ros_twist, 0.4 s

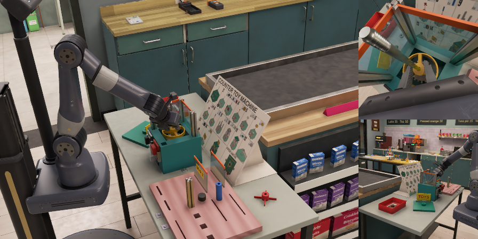R 462 73 936, 32 55 -77, 86 -51 -1, 29. Base. Camera 376 -1390 1805, 7 87 -50, 99 -12 -7

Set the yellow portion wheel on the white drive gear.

twist: {linear: {x: -0.001, y: 0.002, z: -0.018}, angular: {x: 0.00, y: 0.00, z: 0.00}}
gripper: {position: 0.000}
cmd_vel: {linear: {x: 0.000, y: 0.000}, angular: {z: 0.000}}
